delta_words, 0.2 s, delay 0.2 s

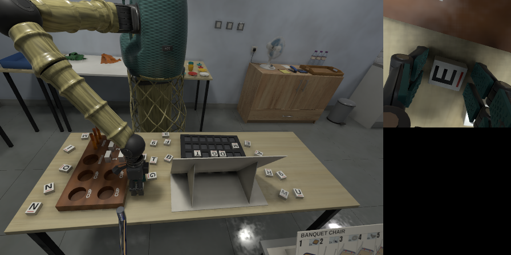R -171 677 471, 0 100 0, -9 0 100, 58. Base. Camera 705, 5 59 80, 100 -9 0

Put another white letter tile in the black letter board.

R left 1 down 1 tipaway 0 close 24 B500500500
